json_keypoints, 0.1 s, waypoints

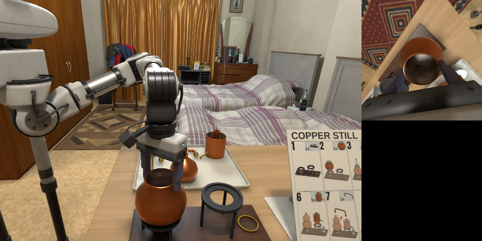R 618 -130 170, 0 0 -100, -86 50 0, 79. Base. Camera 667 -556 477, -1 94 -34, 100 3 3
{"arm": {"points": [617.4, -130.0, 289.7, 660.7, -154.9, 169.9, 575.2, -105.1, 169.5]}, "base": [0.0, 0.0, 0.000]}

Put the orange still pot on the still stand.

{"arm": {"points": [617.4, -129.8, 289.6, 672.4, -161.8, 170.0, 563.6, -98.4, 169.3]}, "base": [-0.7, 0.2, 0.000]}
